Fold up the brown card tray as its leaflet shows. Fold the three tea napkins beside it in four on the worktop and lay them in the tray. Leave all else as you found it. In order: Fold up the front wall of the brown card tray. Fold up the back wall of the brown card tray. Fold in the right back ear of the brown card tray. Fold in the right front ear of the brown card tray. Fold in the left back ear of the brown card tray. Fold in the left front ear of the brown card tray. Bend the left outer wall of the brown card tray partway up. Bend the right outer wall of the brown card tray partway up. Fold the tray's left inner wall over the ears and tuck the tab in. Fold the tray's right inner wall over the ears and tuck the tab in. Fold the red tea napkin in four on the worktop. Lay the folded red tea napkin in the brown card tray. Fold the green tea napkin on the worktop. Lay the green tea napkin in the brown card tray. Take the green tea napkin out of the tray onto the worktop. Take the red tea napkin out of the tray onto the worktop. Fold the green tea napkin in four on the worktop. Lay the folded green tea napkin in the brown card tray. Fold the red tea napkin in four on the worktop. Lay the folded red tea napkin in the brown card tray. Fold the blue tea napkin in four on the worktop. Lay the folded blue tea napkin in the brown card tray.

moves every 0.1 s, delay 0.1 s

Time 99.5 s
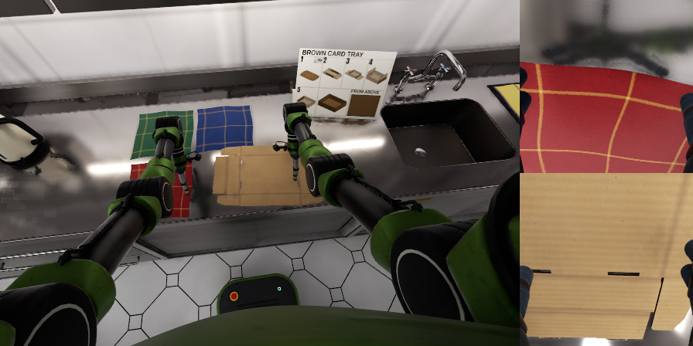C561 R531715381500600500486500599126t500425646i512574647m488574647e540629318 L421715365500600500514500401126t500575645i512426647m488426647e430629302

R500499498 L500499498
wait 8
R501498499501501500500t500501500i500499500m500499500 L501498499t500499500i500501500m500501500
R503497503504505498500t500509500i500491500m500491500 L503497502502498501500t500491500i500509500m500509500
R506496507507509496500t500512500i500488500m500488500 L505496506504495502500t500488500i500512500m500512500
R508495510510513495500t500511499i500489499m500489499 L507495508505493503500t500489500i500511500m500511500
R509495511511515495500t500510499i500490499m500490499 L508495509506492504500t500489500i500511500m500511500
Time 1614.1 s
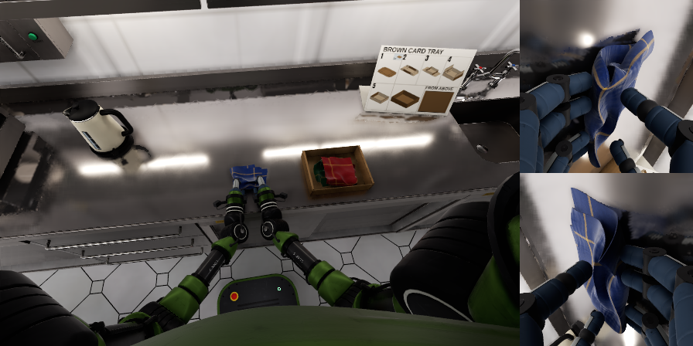C561 R497720358475564573506576435024t500479645i512520647m488520647e559655247 L478721355504565576488425565024t500521645i512480647m488480646e442656235

hold
Lt500495500i500505500m500504500
L500500500
R500499498 Lt500495500i500505500m500504500
L500500501t500495500i500505500m500504500
R501498496 L500500501t500495500i500505500m500504500
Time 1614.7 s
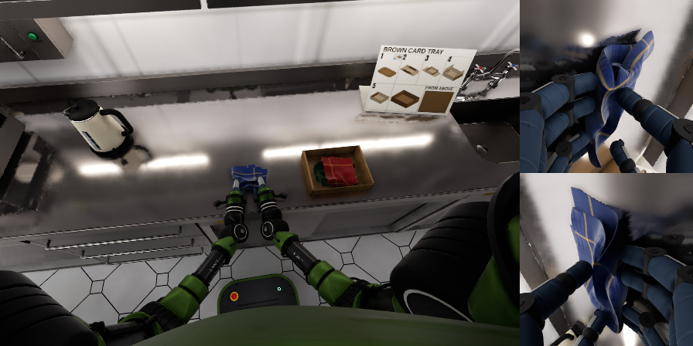C561 R497720358475564573506576435024t500479645i512520647m488520647e559655247 L478721355504565576488425565015t500517645i512484647m488484646e442656235

R501497494 L500500501t500495500i500505500m500504500
R502495491 Lt500495500i500506500m500505500
R503494490 Lt500495500i500506500m500505500
R503494489 Lt500495500i500506500m500505500
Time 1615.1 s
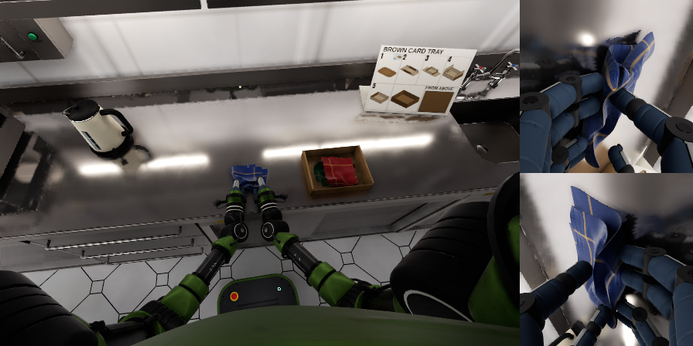C561 R497720356475564573506576435024t500479645i512520647m488520647e560655246 L478721356504565576488425565004t500511646i512490647m488488646e442656236

R503494489 Lt500495500i500506499m500505500
R502494490 Lt500494500i500508499m500505500
R502496492 Lt500498499m500506500
R501497495 Li500504498m500508499
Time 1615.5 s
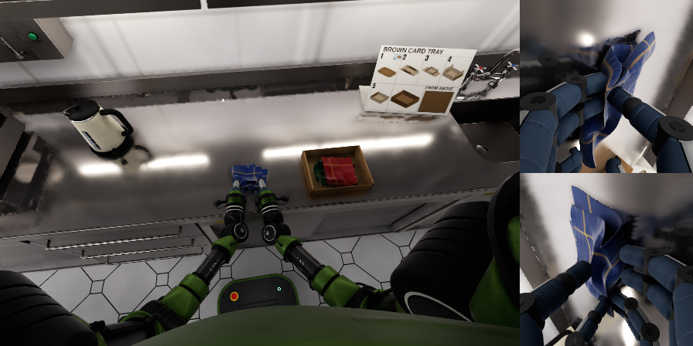C561 R498718353475564573506576435024t500479645i512520647m488520647e562655244 L478721356504565576488425565000t500509647i512492649m488491648e442656236

Lt500494497i500506497m500504498
Lt500488496i500509496m500506497
Lt500485494i500512495m500508495
Lt500483493i500514494m500511495
hold
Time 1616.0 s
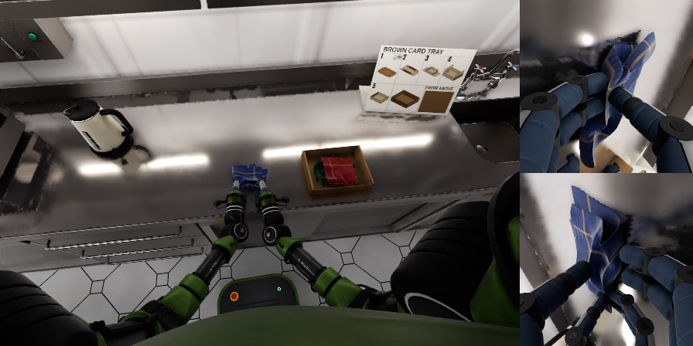C561 R498718352475564573506576435024t500479645i512520647m488520647e563654243 L478721356504565576488425565000t500509647i512492649m488493648e442656236

R500499499t500504500i500495500m500495500
R501495500497500500500t500505500i500494500m500494500
R501490500495500500500t500505500i500494500m500494500
R501487502493501500500t500505500i500494500m500494500
R501485502492501499500t500505500i500494500m500494500
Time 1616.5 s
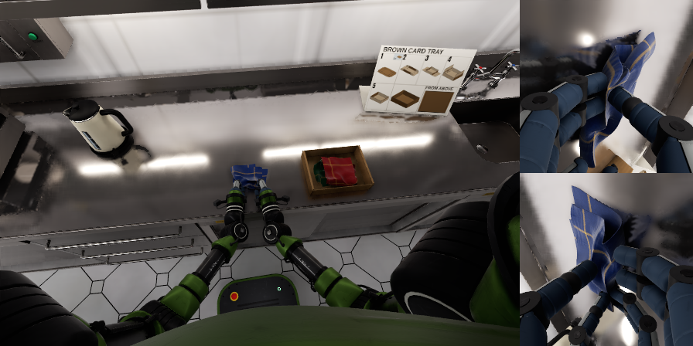C561 R498716353475566571506574433013t500484645i512514647m488514647e563654242 L478721356504565576488425565000t500509647i512492649m488493648e442656236

R501484504491501499500t500505500i500494500m500494500
R500483505491500499500t500505500i500494499m500494499
R499484507490500499500t500505500i500494499m500494499
R498485508489500499500t500505500
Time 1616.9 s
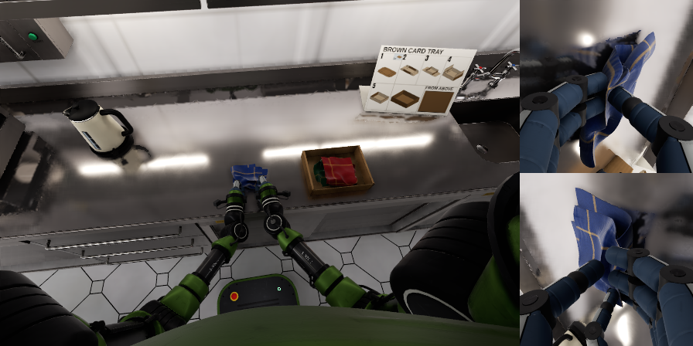C561 R499712354476573564506567426000t500490645i512507647m488507647e564654241 L478721356504565576488425565000t500509647i512492649m488493648e442656236

R498487510488500499500t500502499i500498499m500498499
R497490512486501499500t500505498i500496499m500496499
R494494516484501499500t500509496i500493497m500493497
R490497521481500498500t500510496i500492497m500492497
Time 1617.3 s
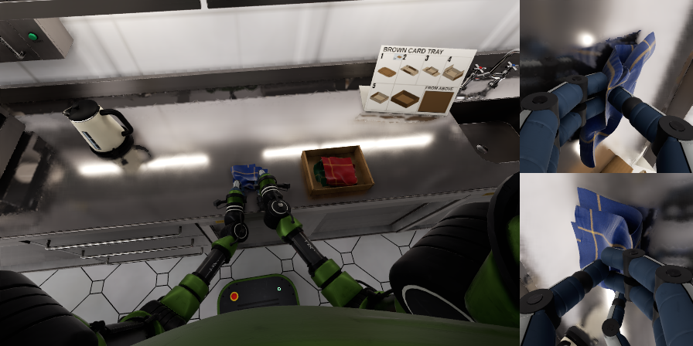C561 R498708358478581555506557418000t500494645i512504646m488504646e561655243 L478721356504565576488425565000t500509647i512492649m488493648e442656236

R485499526479500498500t500503499i500498499m500498499
R480500530478499498500t500501500i500499500m500499500
R475500532477500498500
R472500532477500499500t500501499
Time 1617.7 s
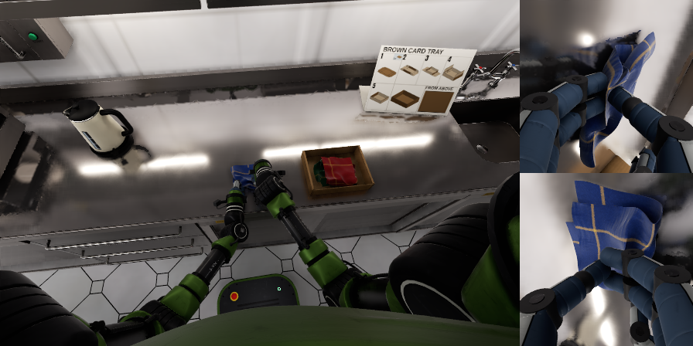C561 R494708366480591536506538408000t500495645i512504646m488504646e553656254 L478721356504565576488425565000t500509647i512492649m488493648e442656236

R472500528477500499500
R474501522478500499500
R476502516481500499500t500502499i500498499
R478503511485500499500
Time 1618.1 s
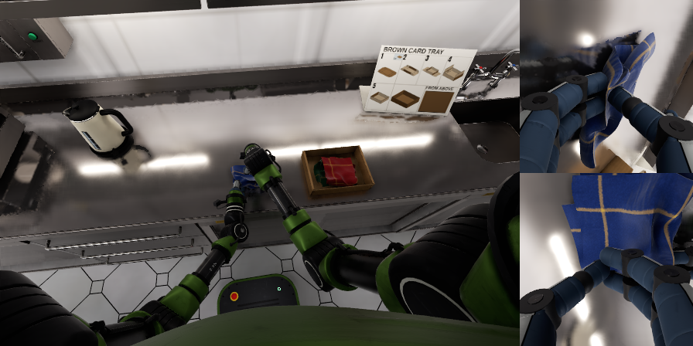C561 R486709374481597513507514401000t500494645i512503646m488503646e542654272 L478721356504565576488425565000t500509647i512492649m488493648e442656235

R479505507488500499500
R481508505489500499500
R482509504490500499500
R483510503491500499500
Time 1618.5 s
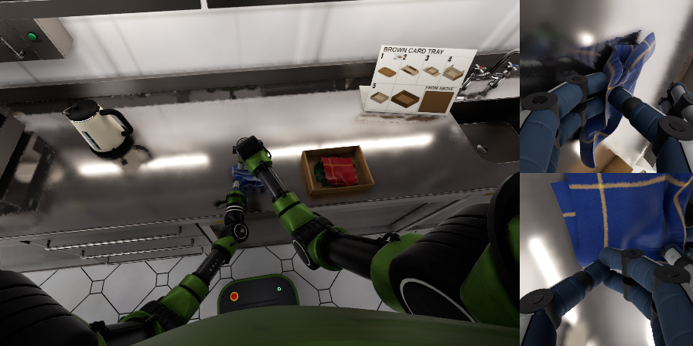C561 R479711376483598499507500400000t500494645i512503646m488503646e535650284 L478721355504565576488425565000t500509647i512492649m488493648e442656235

R483510502492500500500
R485511501492500500500
R486510500493500500500
R487509499494500500500
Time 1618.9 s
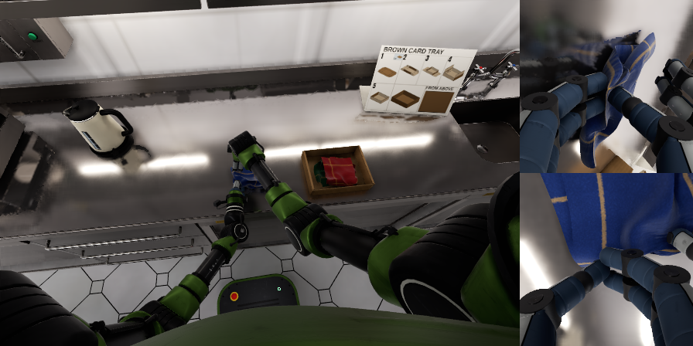C561 R474715377483598490507491401000t500494645i512503646m488503646e530646291 L478721355504565576488425565000t500509647i512492649m488493648e442656235

R490506498496500500500
hold
R498501499499500500500
hold
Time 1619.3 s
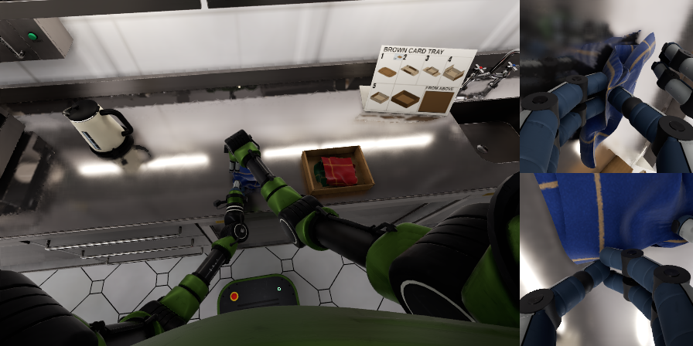C561 R471717376483597485507486401000t500494645i512503646m488503646e527643295 L478721355504565576488425565000t500509647i512492649m488493648e442656235

hold
R501499499
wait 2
R499502499
R497505500
R495508500
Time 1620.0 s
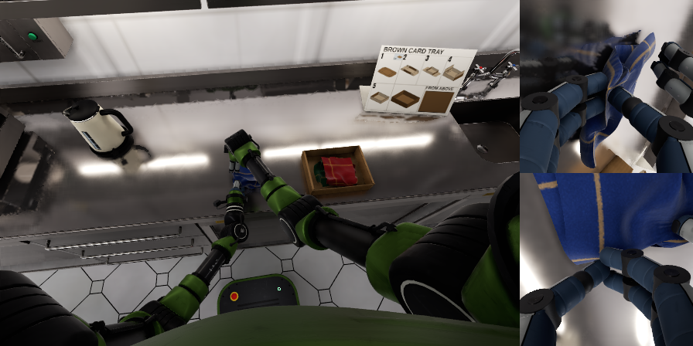C561 R471717376483597485507486401000t500494645i512503646m488503646e527642295 L478721355504565576488425565000t500509647i512492649m488493648e442656235

R495510501
R496511502
R498511503
R500511503t500504499i500497499m500497499
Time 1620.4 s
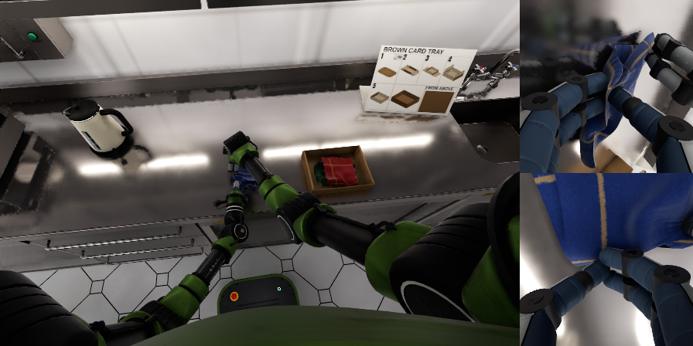C561 R469720377483597485507486401000t500494645i512503646m488503646e525641297 L478721356504565576488425565000t500509647i512492649m488493648e442656235

R501509503t500508497i500494498m500494498
R501505503t500509496i500492497m500492497
Rt500509496
hold
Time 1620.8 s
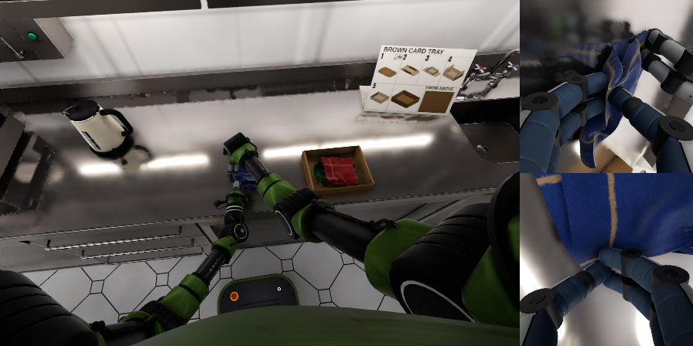C561 R469723378483597485507486401000t500496645i512502646m488502646e524639300 L478721355504565576488425565000t500509647i512492649m488493648e442656235

hold
Rt500509496
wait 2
R500500499
hold
R500501498
hold
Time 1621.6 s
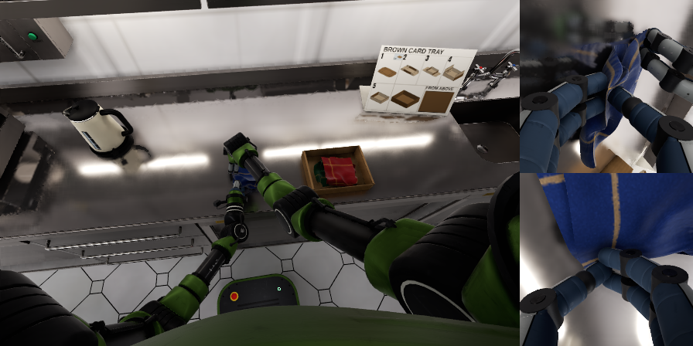C561 R469724378483597485507486401000t500496645i512502646m488502646e524639300 L478721355504565576488425565000t500509647i512492649m488493648e442656235

R501501499
R501501500
R501501501
R501501502
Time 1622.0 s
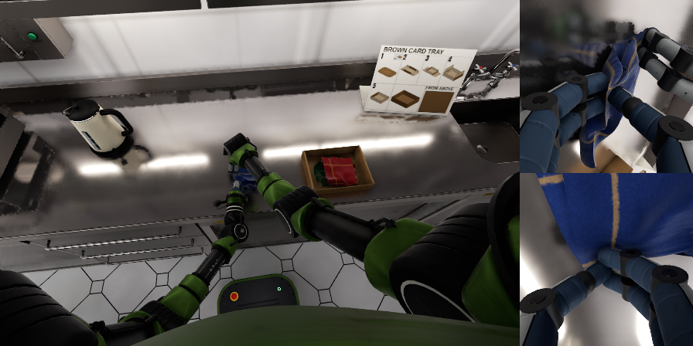C561 R469724378483597485507486401000t500496645i512502646m488502646e524639300 L478721355504565576488425565000t500509647i512492649m488493648e442656235

R501501503
R502501504
R502501505
R502501505
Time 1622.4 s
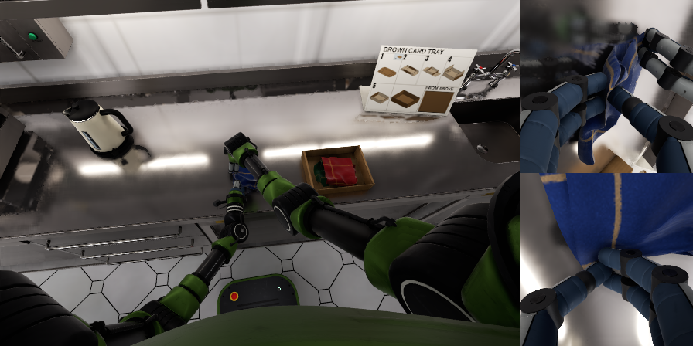C561 R469725380483597485507486401000t500496645i512502646m488502646e523638302 L478721356504565576488425565000t500509647i512492649m488493648e442656235

R502501505
R502501505
R503501505
R503501505
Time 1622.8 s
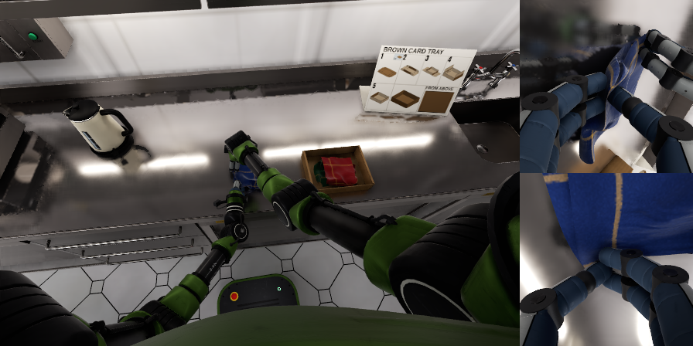C561 R470725382483597485507486401000t500496644i512503646m488502646e522636304 L478721356504565576488425565000t500509647i512492649m488493648e442656236

R503501504
R502501503i500491496
R502501503
hold
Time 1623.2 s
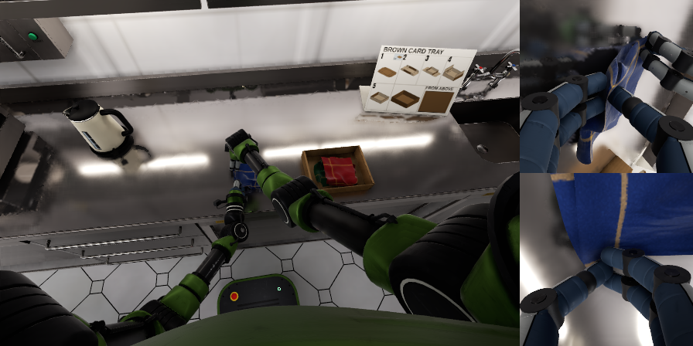C561 R470725383483597485507486401000t500497644i512504647m488502646e522635305 L478721356504565576488425565000t500509647i512492649m488493648e442656236

hold
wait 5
R501499500
R501497500501500500500
R501494499
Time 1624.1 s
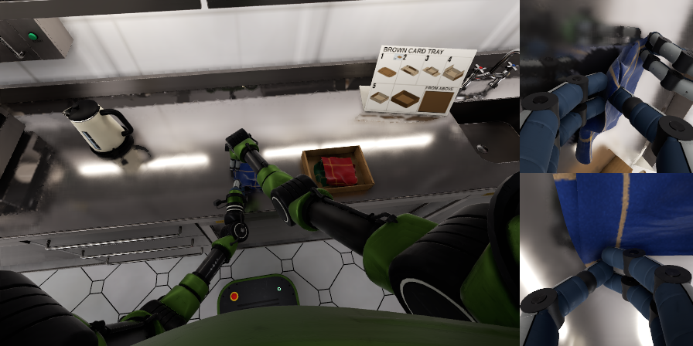C561 R470725383483597484507485401000t500497644i512505647m488502646e522635306 L478721356504565576488425565000t500510647i512493649m488493648e442656236

R501492499502500500500m500492496
R501490498
R501490498502499500500
R501492498
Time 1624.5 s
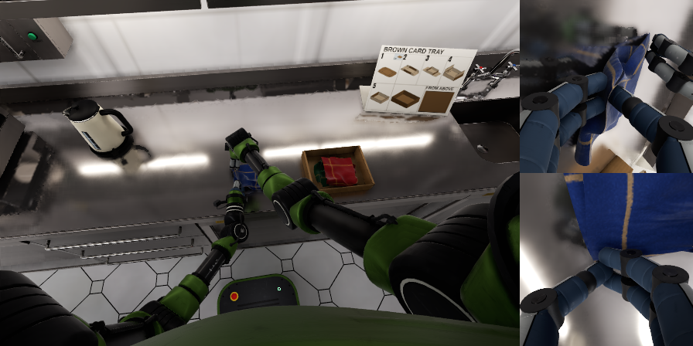C561 R471726381483598486505487401000t500497644i512502646m488502646e523639301 L478724353505565576489425565000t500509647i512493649m488493648e441659233

hold
Rt500502499i500498499m500498499
Rt500499500i500500499m500500499
Rt500499500i500501500m500501500
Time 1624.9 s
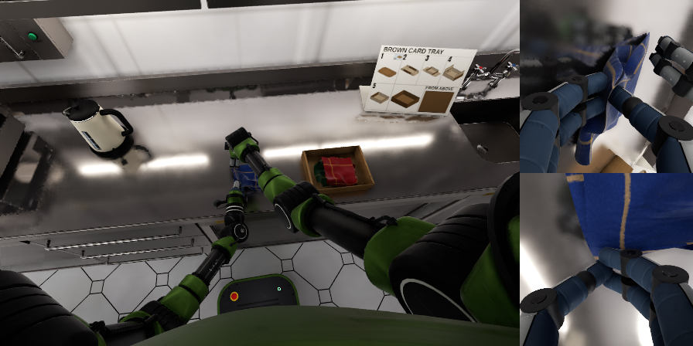C561 R471721383484598487507488401000t500496645i512503646m488503646e524637303 L478721356504565576488425565000t500509647i512493649m488493648e442656235

hold
Rt500502499i500498499m500498499
R500498499i500499499m500499499
R500494498t500496500i500504500m500504500
R501489498501501500500t500485501i500515501m500515501
R504486496504501501500t500480501i500520501m500517500
R509484494507500501500t500484500i500517500m500517500
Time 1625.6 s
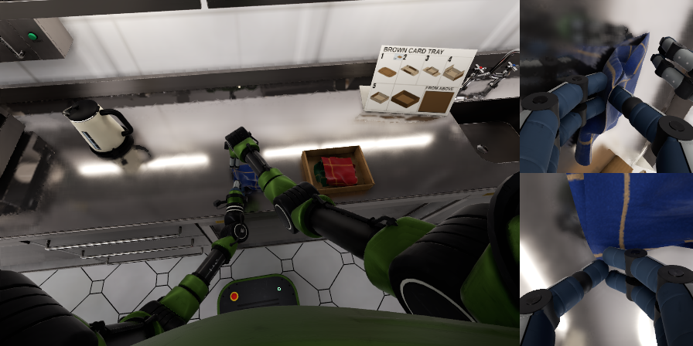C561 R471720383484598487507488401001t500490645i512508646m488508646e524638302 L478721355504565576488425565000t500509647i512493649m488493648e442656235

R515482491510500501500t500491500
R521481488511500501500i500504500
R526480485512500501500
R529481482512500501500
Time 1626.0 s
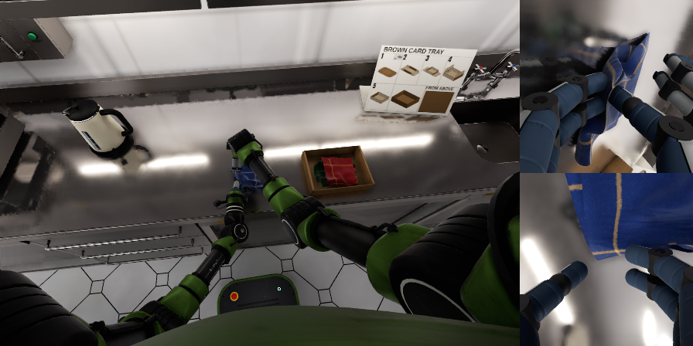C561 R474715381483598496507497400033t500475645i512524646m488524646e529644293 L478721355504565576488425565000t500509647i512493649m488493648e442656235

R530485481512500501500
R529488480512500501500
R526493479514500501500
R523496478516500501500
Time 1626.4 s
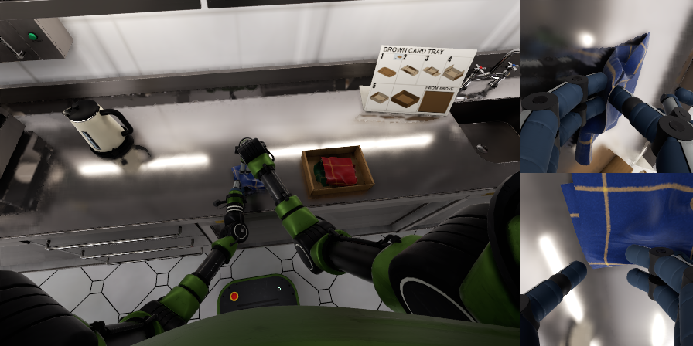C561 R483710377481598508507510401034t500474645i512525647m488525646e538651280 L478721356504565576488425565000t500509647i512493649m488493648e442656235

R520499477517500501500
R519500477518499501500
R517500477517499501500
R516501478517499501500
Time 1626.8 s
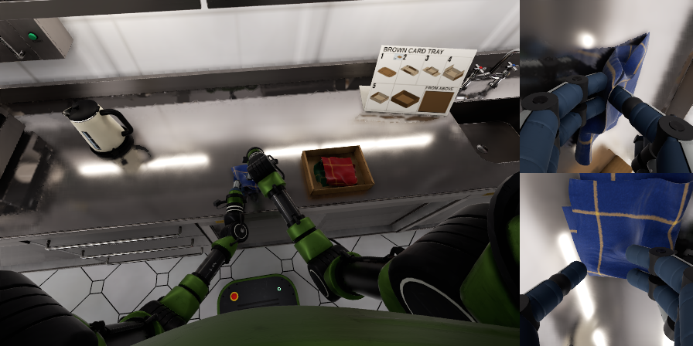C561 R490709371480595525507527404034t500474645i512525647m488525646e546655265 L478721356504565576488425565000t500509647i512493649m488493648e442656235

R515501478516500501500
R514502479515500501500
R512501479513499501500
R511501480512499501500
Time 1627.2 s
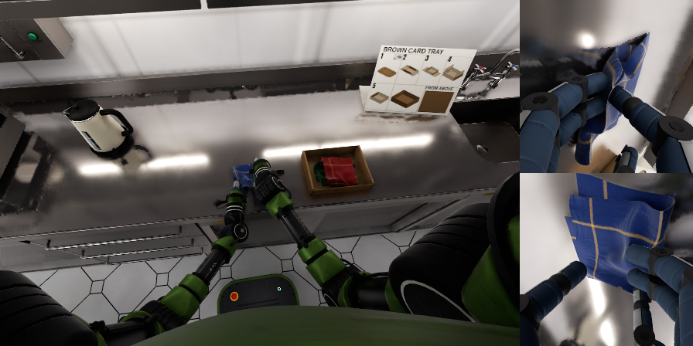C561 R495709365479589541507543410034t500474645i512525647m488525646e553656254 L478721356504565576488425565000t500509647i512493649m488493648e442656236

R510502481512500501500
R509502482511500501500
R508502482511500501500
R507502484509499501500
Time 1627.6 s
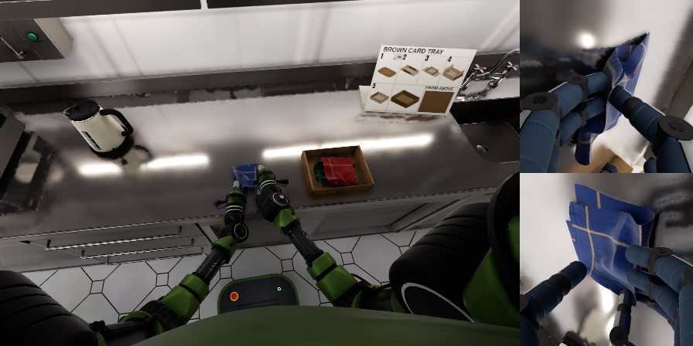C561 R498710359478583552507554416034t500474645i512525647m488525646e559655246 L478721356504565576488425565000t500509647i512493649m488493648e442656236

R505501488507499500500
hold
R501499497502500500500
hold
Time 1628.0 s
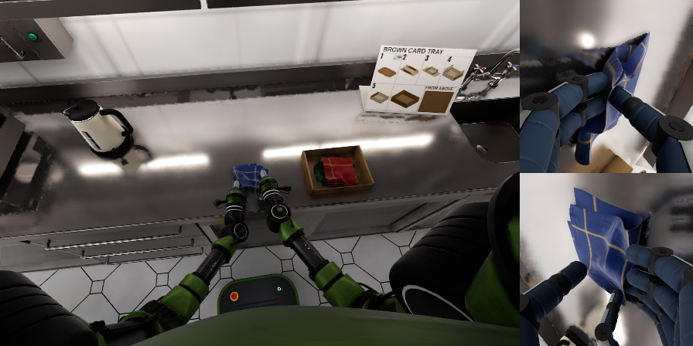C561 R500710356477578558507561421034t500474645i512525647m488525646e562654242 L478721356504565576488425565000t500509647i512493649m488493648e442656236

R500500499
hold
hold
R499502499498500500500
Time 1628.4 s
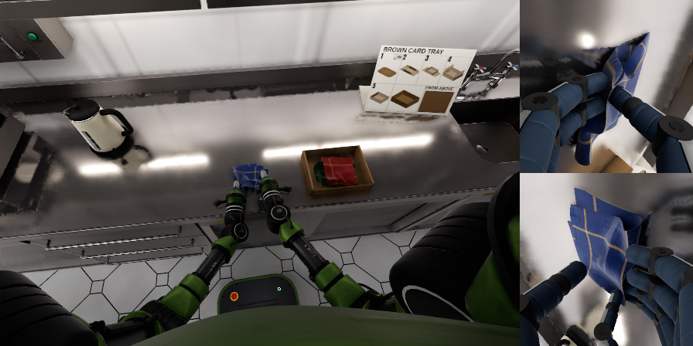C561 R500710355477578559507562421034t500474645i512525647m488525646e562654241 L478721356504565576488425565000t500509647i512493649m488493648e442656236

R498504499497500499500
R497507500495500499500
R497508500494500499500
R496509501493500499500
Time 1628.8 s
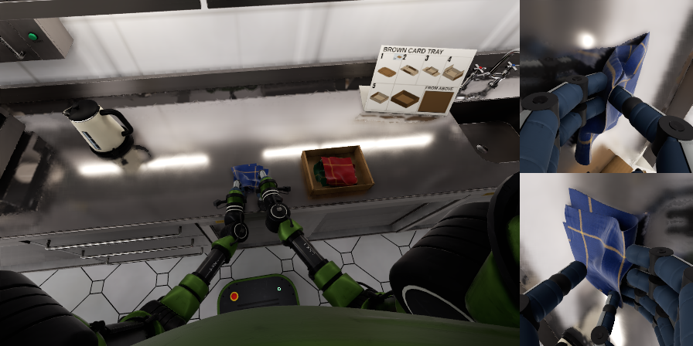C561 R499712355478580556507559419034t500474645i512525647m488525646e562654242 L478721356504565576488425565000t500509647i512493649m488493648e442656236

R496510501492500499500
R496511501491501498500
R496512501490501498500
R496511501490500498500
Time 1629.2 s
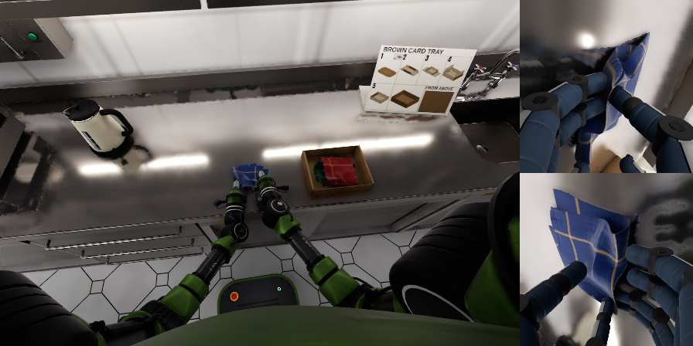C561 R498715356479585549507552415034t500474645i512525647m488525646e560655245 L478721356504565576488425565000t500509647i512493649m488493648e442656236

R497511501491500499500
R497510501493500499500
R498509501494500500500
R499509501495500500500
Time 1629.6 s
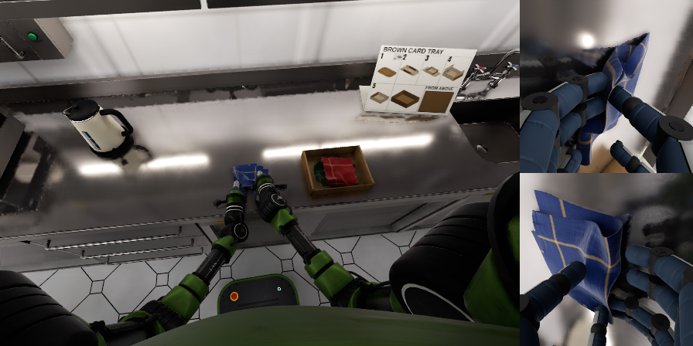C561 R497719356481589541508543410034t500474645i512525647m488525646e557655248 L478721356504565576488425565000t500509647i512493649m488493648e442656236

R499507501495500500500
R499506501
R499505501497500499500
hold
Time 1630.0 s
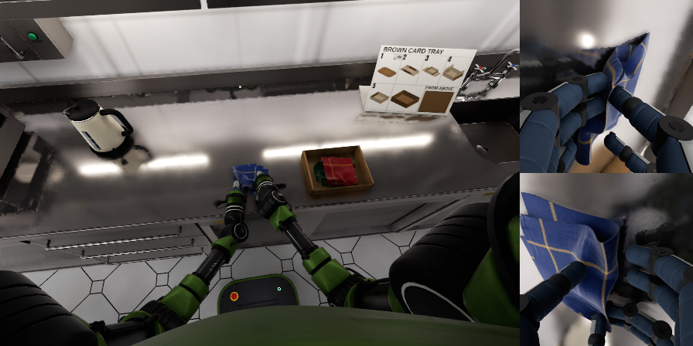C561 R497722357481591537508539408034t500474645i512525647m488525646e555656251 L478721356504565576488425565000t500509647i512493649m488493648e442656236

hold
R500500499499500500500
hold
hold
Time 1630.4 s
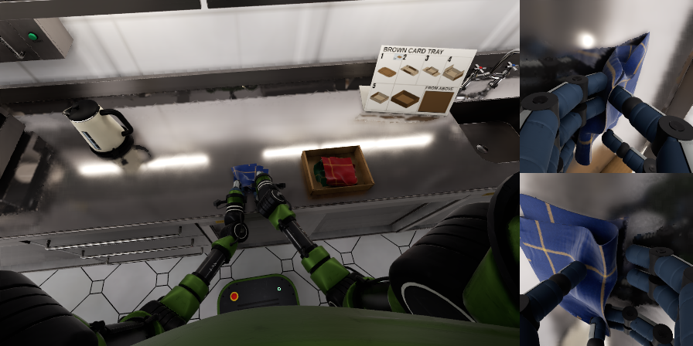C561 R497722357481592535508537408034t500474645i512525647m488525646e555656251 L478721356504565576488425565000t500509647i512493649m488493648e442656236

hold
R500500500t500504500i500496500m500496500
Rt500505500i500495500
R500501501i500495500m500496500
Rt500505500i500495500m500496500
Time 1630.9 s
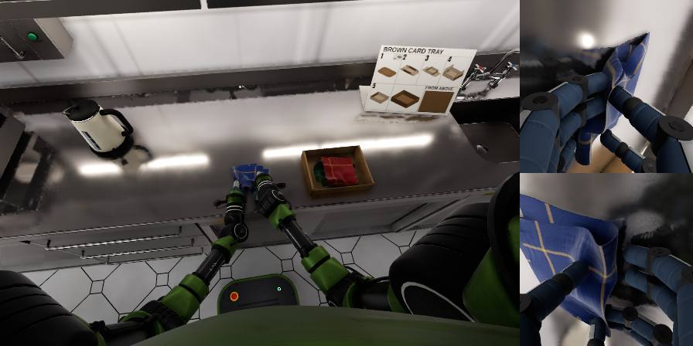C561 R497723357481592535508537407028t500477645i512522647m488523646e555656252 L478721356504565576488425565000t500509647i512493649m488493648e442656236

R500501501t500505500i500495500m500496500
R500501501t500505500i500495500m500496500
R500501501t500505500i500495500m500496500
R500501501t500505500i500495500m500496500
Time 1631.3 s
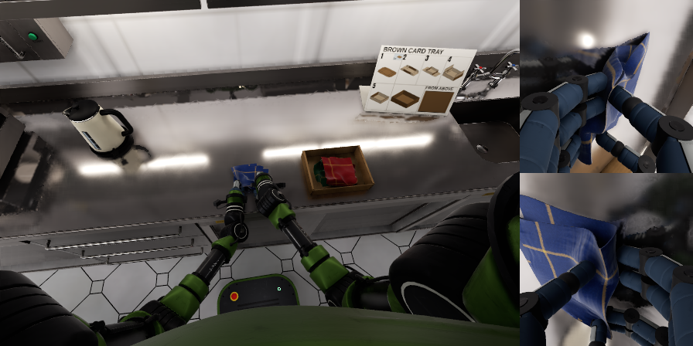C561 R497723358481592535508537407018t500483645i512516647m488518646e554656252 L478721356504565576488425565000t500509647i512493649m488493648e442656236

Rt500505500i500495500m500496500
R500501500t500505500i500495500m500495500
Rt500505500i500495500
Rt500505500i500495500m500495500
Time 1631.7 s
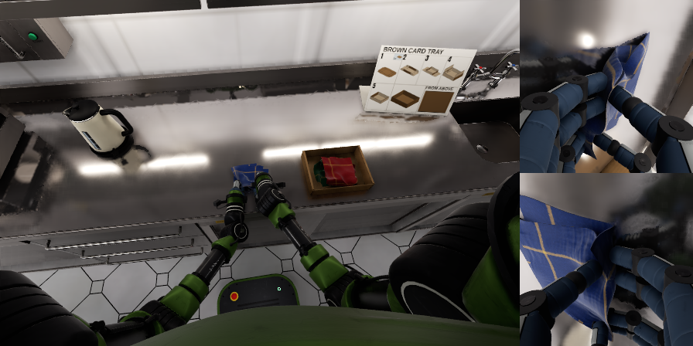C561 R497724358481592535508537407006t500489645i512511647m488514646e554656252 L478721356504565576488425565000t500509647i512493649m488493648e442656236

Rt500505500i500494500m500495500
Rt500505500i500494500m500495500
Rt500506499i500493499m500495500
R500500499t500502499m500494500
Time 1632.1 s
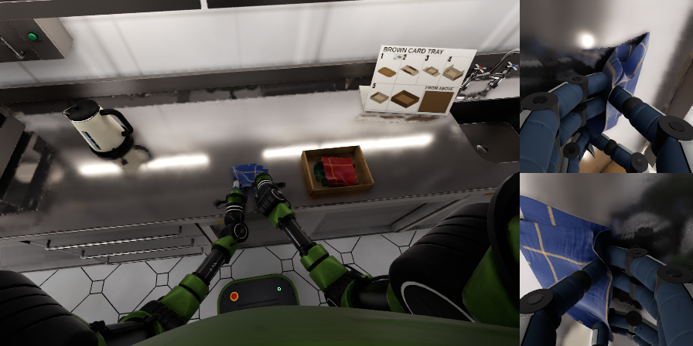C561 R497724358481592535508537407000t500492647i512507648m488509647e554656253 L478721356504565576488425565000t500509647i512493649m488493648e442656236

Ri500496498m500493499
Rm500493499
Rt500507497i500494497m500497498
Rt500512495i500491496m500495497
